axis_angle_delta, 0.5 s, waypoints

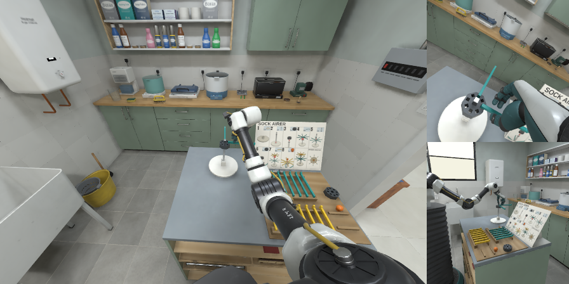R 603 -425 227, 7 17 -98, 86 -51 -3, 16, tips 15 31 125, 23 62 125, 6 63 126, -10 40 62, -21 39 56. Base. Camera 71 -42 692, 72 -34 -60, -43 -90 0

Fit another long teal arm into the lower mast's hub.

position: -6.9 -5.2 2.3; rotation: -0.06 0.30 -0.95 18.4; gripper: 1.6; thumb: 0.0 0.0 0.0; index: 0.0 0.0 0.0; middle: 0.0 -0.1 0.0; ring: 0.0 0.0 0.4; little: 0.1 0.0 0.4
base: 0.0 0.0 0.0
